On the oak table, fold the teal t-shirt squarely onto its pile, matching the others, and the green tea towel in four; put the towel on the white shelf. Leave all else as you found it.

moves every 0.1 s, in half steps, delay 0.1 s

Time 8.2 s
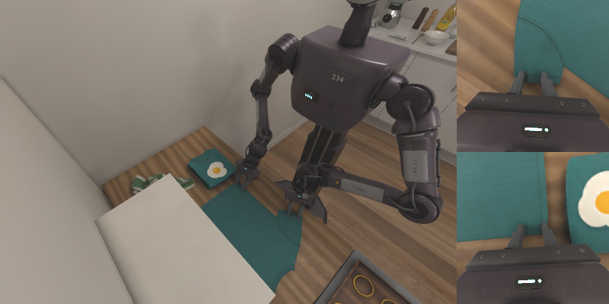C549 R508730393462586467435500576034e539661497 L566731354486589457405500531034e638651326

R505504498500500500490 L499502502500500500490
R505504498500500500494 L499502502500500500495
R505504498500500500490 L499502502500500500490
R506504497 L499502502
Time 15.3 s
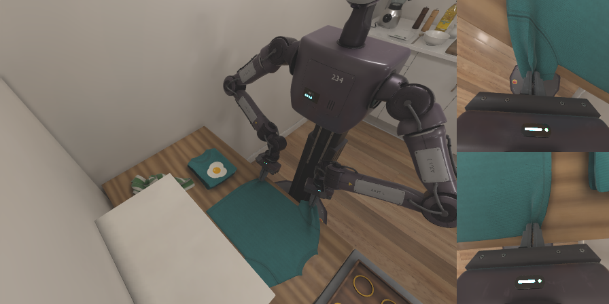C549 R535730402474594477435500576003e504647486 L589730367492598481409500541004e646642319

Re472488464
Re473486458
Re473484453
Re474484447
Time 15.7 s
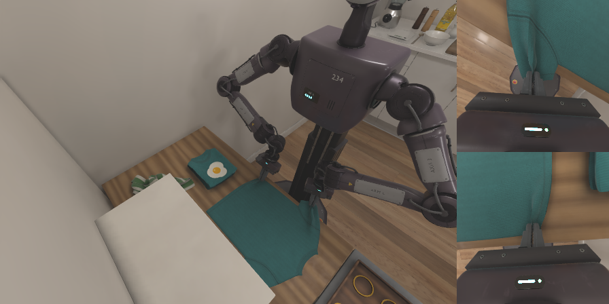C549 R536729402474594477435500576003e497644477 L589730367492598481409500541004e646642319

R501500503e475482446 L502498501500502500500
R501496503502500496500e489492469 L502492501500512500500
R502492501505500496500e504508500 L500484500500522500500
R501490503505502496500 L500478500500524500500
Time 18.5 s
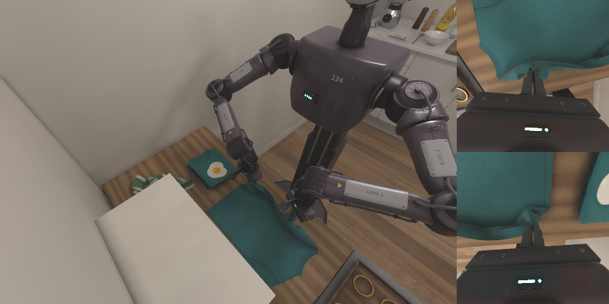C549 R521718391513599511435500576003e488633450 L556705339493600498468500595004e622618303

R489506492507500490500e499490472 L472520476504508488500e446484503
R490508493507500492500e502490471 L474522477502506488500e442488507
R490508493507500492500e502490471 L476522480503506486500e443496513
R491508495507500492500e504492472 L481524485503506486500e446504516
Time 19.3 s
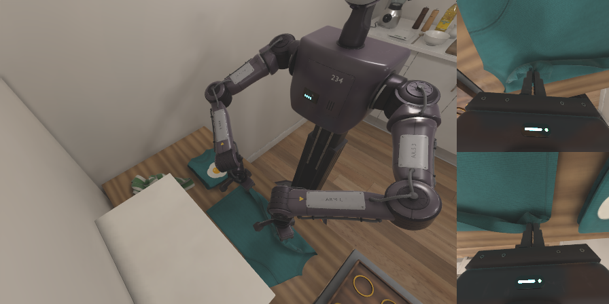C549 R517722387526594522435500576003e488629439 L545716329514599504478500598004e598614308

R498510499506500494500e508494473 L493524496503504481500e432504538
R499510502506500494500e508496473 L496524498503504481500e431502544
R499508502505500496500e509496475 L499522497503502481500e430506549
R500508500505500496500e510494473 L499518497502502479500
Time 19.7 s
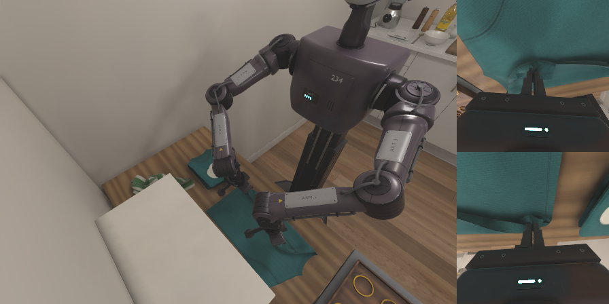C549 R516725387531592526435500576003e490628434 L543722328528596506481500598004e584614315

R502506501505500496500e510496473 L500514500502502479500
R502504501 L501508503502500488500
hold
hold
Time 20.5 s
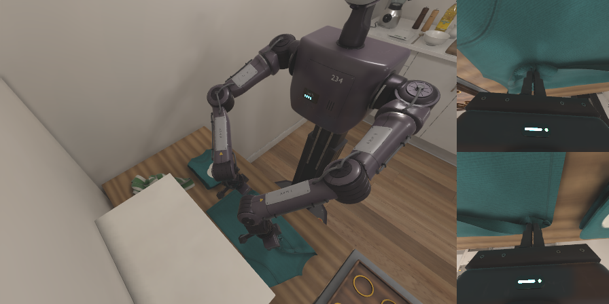C549 R516726386533590529435500576003e491627430 L543726327541591508481500598004e573618327

hold
hold
hold
R503492504 L509484505499500502500e506482489
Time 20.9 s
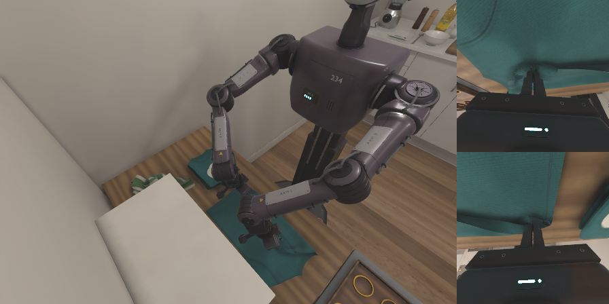C549 R516726386533590529435500576003e491627430 L543726327541591508481500598004e573618326

R504488505e493486501 L516470509500498504500e518464471
R508486507497500501500e490482501 L519466510499496506500e523460465
R510484507e491486504 L522468514499494506500e526470469
R509486509499500502500e494486503 L523468517500494504500
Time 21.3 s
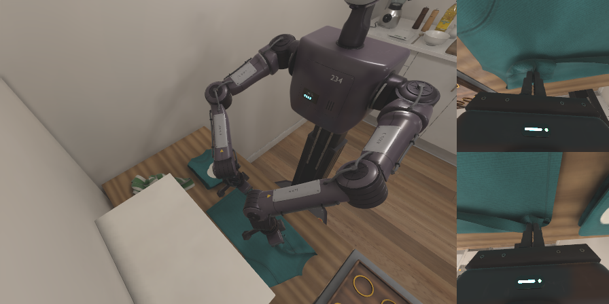C549 R516724387533590528435501576003e489625431 L546720329538592508479500598004e577612320

R509488509498500504500e492486502 L523472517500494504500
R511490508e494488503 L524476518499494506500
R512492511499500502500e493488505 L526476519499494506500e527478480
R513490514498500504500e492486507 L531478523497492505500e524472481
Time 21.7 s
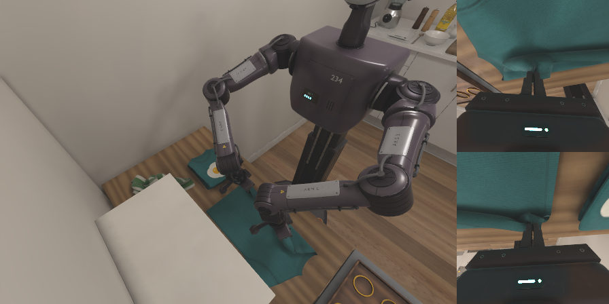C549 R518722389531591527435500576003e487622433 L551714332533594509474500597004e585607313

R516492516496500503500e491486509 L535480528497488505500e531480480
R518494517496500503500e493486508 L540480531499486506500e541488474
R519494519497500505500e493490512 L543480534499486506500
R522494519497500505500e494496515 L545484534499488506500
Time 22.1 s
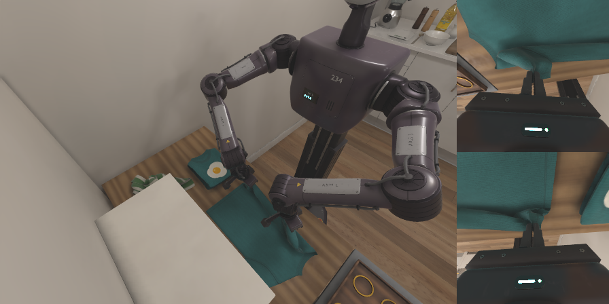C549 R522720392529593525435500576003e485619436 L558710338528595510465500594004e594602308

R520494518495500504500e495500513 L544486533499488506500
R518496517e496500512 L537488532498490504500
R518498517 L531492526499492502500
R515500515 L525496520501496498500
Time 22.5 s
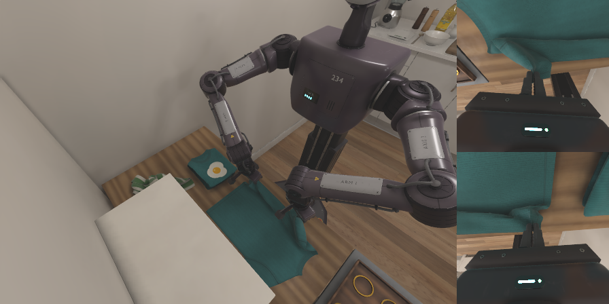C549 R526720396526594522435500576003e484618439 L567707345523597511458500591004e603601304

R511500513 L521500516502500496500
R512500511504500497500 L518502512503500495500
R510502510505500496500 L515502510504500493500
L510500507501500494500
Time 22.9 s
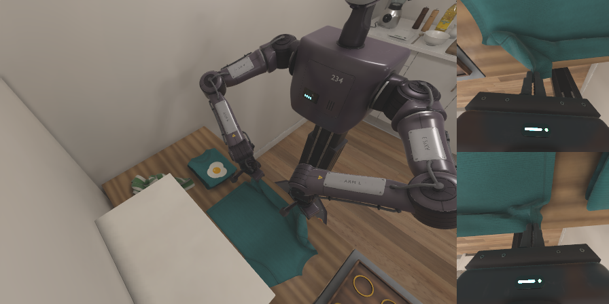C549 R529720398528593524435500576003e484619440 L572707348526596513457500590004e605602303

hold
hold
hold
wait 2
R504498502
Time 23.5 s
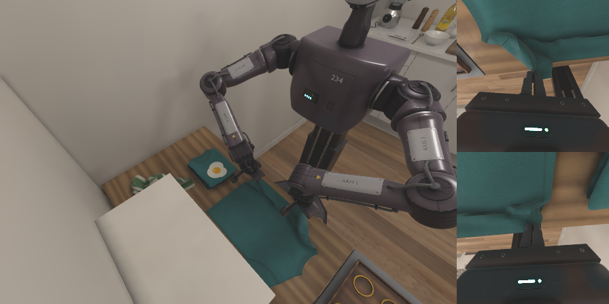C549 R529720398528593524435500576003e484619440 L572708349528595513457500590004e604603304

hold
hold
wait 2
R504502505499500502500 L517506511497496505500
R507506508495500504500 L532514524494492511500
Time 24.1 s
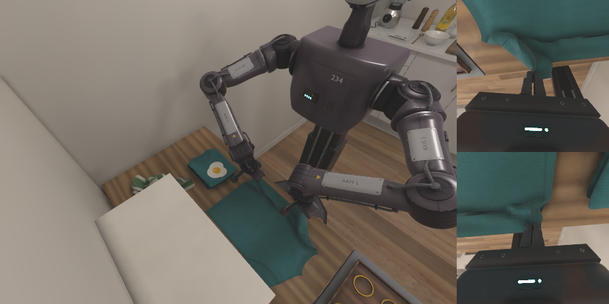C549 R529720399528593524435500576003e484619440 L572708349528595513457500590004e604603304

R509506509495500504500 L538518527495490513500
R508506507497500505500 L534516525496492512500
R506508506497502505500 L531518526494492511500
R506508506495500504500 L530520525495494509500
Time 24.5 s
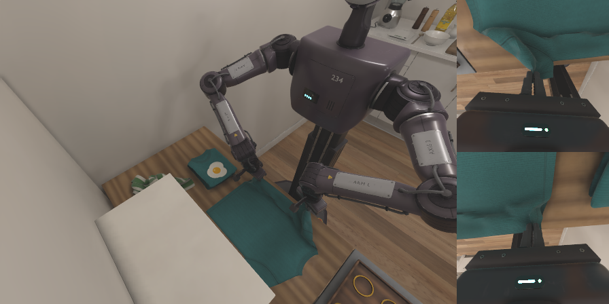C549 R531721400525594522435500576003e484620442 L579711354519598511451500587004e611606302

R505508507495500504500 L529524522495494509500e527528501
R505508507495500504500 L529528522494496511500e529536505
R506508506495500504500 L529530522493496510500e531542505
R506508506 L527528521493496510500e530540507
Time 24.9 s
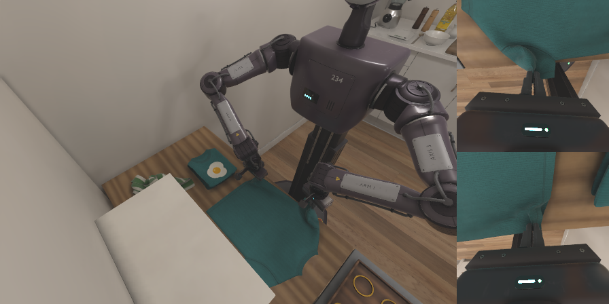C549 R532724401522596519435500576003e484621443 L586717359512599507448500585004e617612302

R504506505498500504500 L521522516496498507500e522524505
R503504504 L512516511498498504500e512514502
R499500502 L500502500500500500500e502502501
R496496498 L489486492501502498500
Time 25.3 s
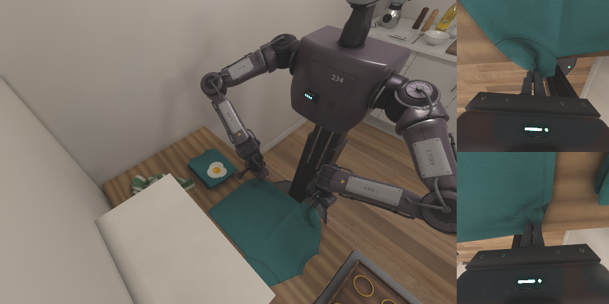C549 R533725401520597517435500576003e484622443 L590722362507600504446500584004e622618304

R493492496502500496500 L479472484503504495500
R494490494 L473464479505506491500
R492488493505500496500 L469464474506508489500
R490490493505500496500 L468466471506508489500e474474497
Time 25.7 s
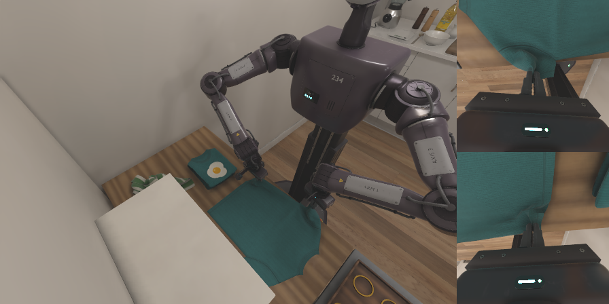C549 R531724400522596518435501576003e484621443 L586717358510599506449500586004e620615303

R489492492505500496500 L464472469506508489500e465466497
R489492492506500494500 L462474470506508489500e462470500
R487492491506500494500 L463476468504508488500e462478502
R487494491506500494500 L461480467504508488500
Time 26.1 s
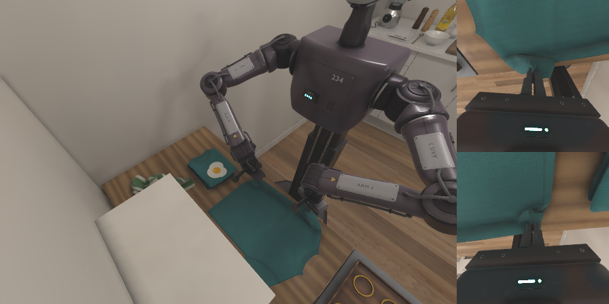C549 R529722398525594522435500576003e484620441 L578711351519598510454500589004e613608302

R487494491507500492500 L463484468506510489500
R487494491507500492500 L466490470506510489500e456484510
R490496490506500494500 L469496474503508490500e445474513
R491498491505500496500 L471502478503508490500e440478518
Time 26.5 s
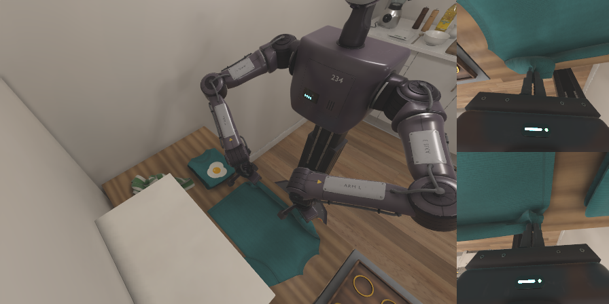C549 R525721396531591526435500576003e485620438 L569707344528595513461499592004e605605304

R491500495505500496500 L475508480503510490500e448492520
R493502496504500493500 L476514480503510490500e454502523
R493504496506500494500 L478518481503508490500
R494502494505500496500e509492471 L482520483503508490500
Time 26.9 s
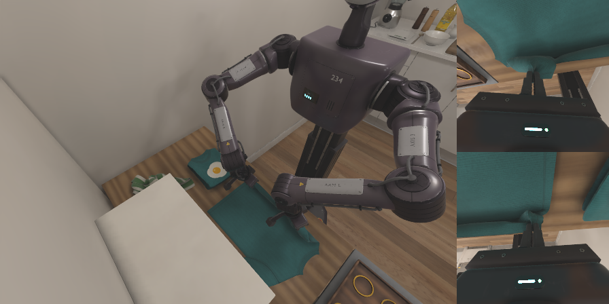C549 R523721394535589530435501576003e486620434 L563709339536592513467500594004e594602308

R496502495506500494500e509490471 L485520485503508490500e449510531
R493502496506500494500e510494473 L484518487503508490500e444504536
R493504496505500496500e512500474 L486518488501506489500e449510540
R495504497505500496500 L490518490501506489500
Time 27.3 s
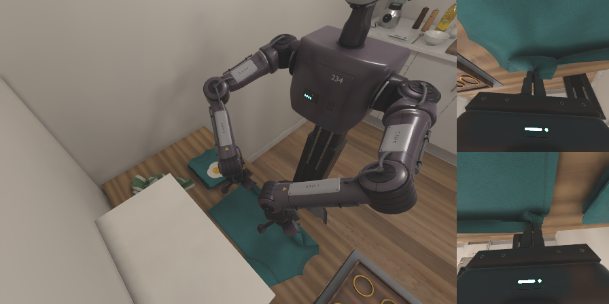C549 R522722392539586533435500576003e488619429 L559714335545589513473500596004e583604314

R496504500506500494500 L491518491501508489500
R497504501506500494500e515500472 L492520493503506490500
R496504498506500494500e519498469 L494520494503506490500
R497504496505500496500e520502468 L497520494501506489500
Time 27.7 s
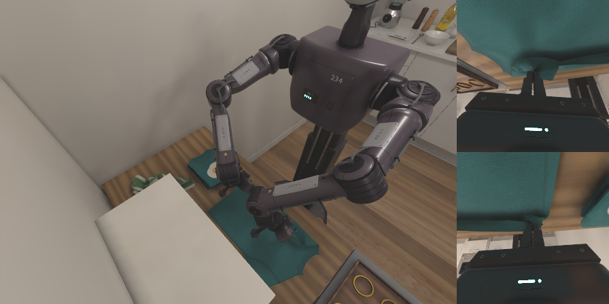C549 R520723392543582537435500576003e490619424 L556718333552584513477500597004e574609322

R498506499505500496500 L497522494501506489500
R497506501503500495500 L496520498501506489500
R499502502502500496500 L496510503
hold
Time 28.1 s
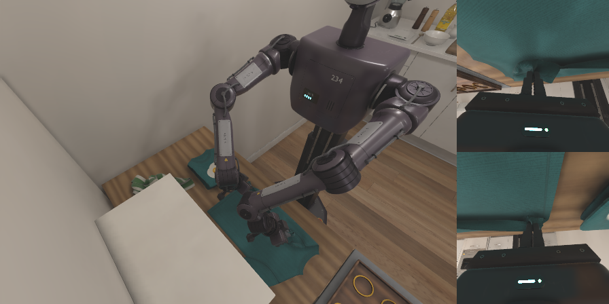C549 R519725391546579539435500576003e494620420 L555723331560579512481500598004e567617334

R504498502
hold
hold
hold
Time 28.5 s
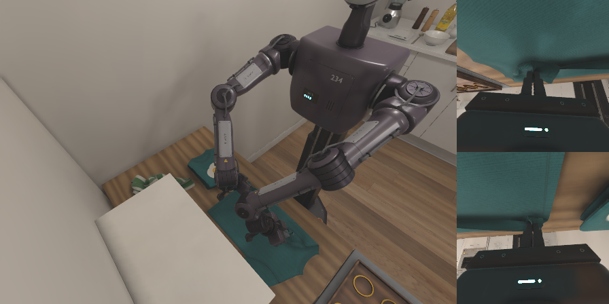C549 R519725391547579540435500576003e494620419 L554724331560579511482500598004e566618336

L506498501
hold
hold
hold
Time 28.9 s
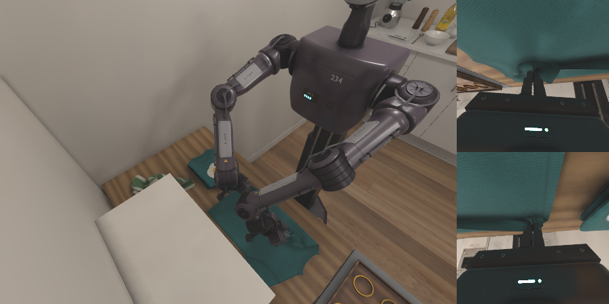C549 R519725391547579540435500576003e494620419 L554724331560579511482500598004e566618335

R500498500500500500510 L504498502500500500510
R498498499500500500511
R498498499 L502498501
R498498499500500500518 L500498500500500500520
R496498498 L498496499
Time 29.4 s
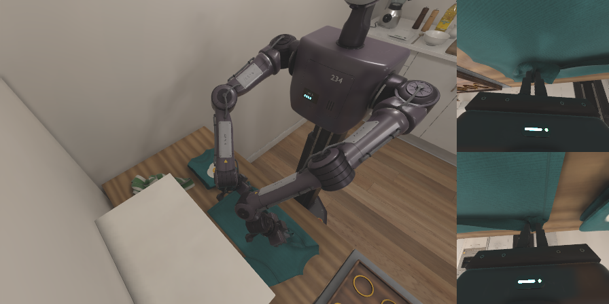C549 R518725390547579540435501576014e495620419 L554724331560579511481500598013e566618336

R495498497500500500507 L498496499500500500506
R495496497 L496496500
R495496497500500500503 L494494499500500500503
R493494496499500502500 L494492499499500502500
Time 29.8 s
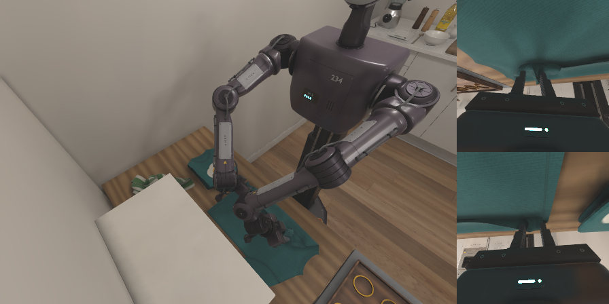C549 R517725389547579540435501576030e496620417 L552724330560579511481500598030e565619338

R491492495 L492490498
R490488493498500504500 L488488496500500504500
R490488493497500505500 L489488499499500506500
R495492497 L496492498
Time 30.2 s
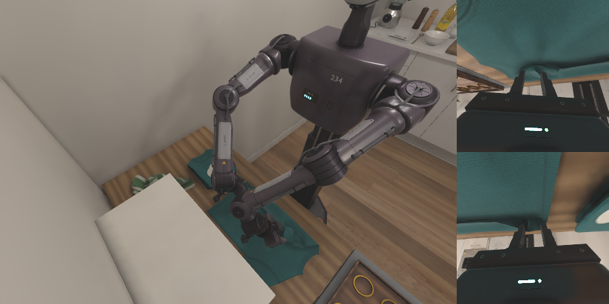C549 R515723387546580539435500576033e496619416 L549722330559580511482500598033e564619340

hold
hold
L505496503
hold
hold
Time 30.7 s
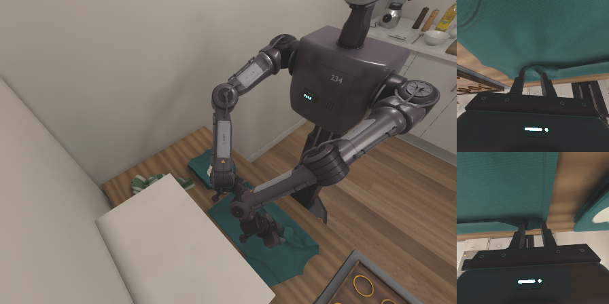C549 R513722387545581538435500576033e495618417 L548721329558581511481500598033e564618339

hold
R504498505 L508496502
hold
hold
hold
